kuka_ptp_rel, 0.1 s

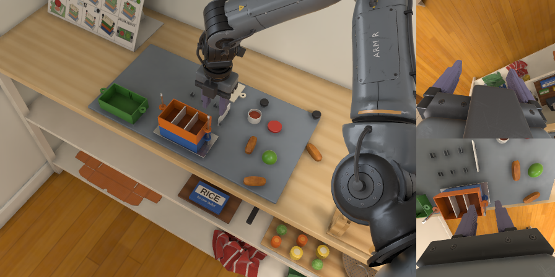R joints 38 129 -78 107 -50 19 36, 124 -686 1030, 0 -1 -100, -69 73 -1, 38. L joints 20 -6 -56 93 37 -113 21, 385 -75 891, 0 0 -100, 0 -100 0, 94. Torso joints 477. Base. Camera 360 -93 1794, -20 -53 -82, -95 32 2

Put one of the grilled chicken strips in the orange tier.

R: PTP_REL {A1 1.78, A2 2.42, A3 -4.00, A4 2.76, A5 1.97, A6 -1.30, A7 -2.16}
L: PTP_REL {A1 0.06, A2 0.03, A3 -0.02, A4 0.10, A5 -0.01, A6 -0.13, A7 0.04}
